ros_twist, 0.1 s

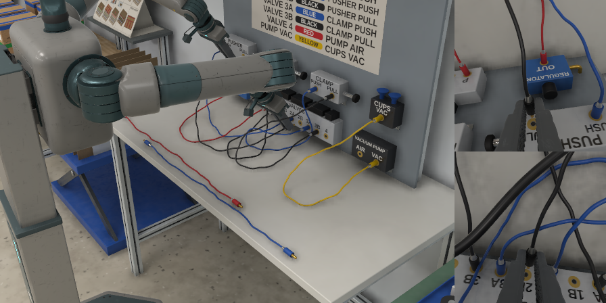R 764 -19 68, 57 5 -82, -10 100 -1, 13. L 735 299 222, 57 5 -82, -9 100 0, 13. Base. Camera -260 -1380 979, 43 75 -51, 86 -51 -3

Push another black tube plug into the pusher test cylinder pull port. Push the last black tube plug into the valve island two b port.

right_twist: {linear: {x: 0.003, y: -0.004, z: 0.000}, angular: {x: 0.00, y: 0.00, z: 0.00}}
right_gripper: {position: 0.000}
left_twist: {linear: {x: 0.000, y: 0.000, z: 0.000}, angular: {x: 0.00, y: 0.00, z: 0.00}}
left_gripper: {position: 0.000}
cmd_vel: {linear: {x: 0.000, y: 0.000}, angular: {z: 0.00}}
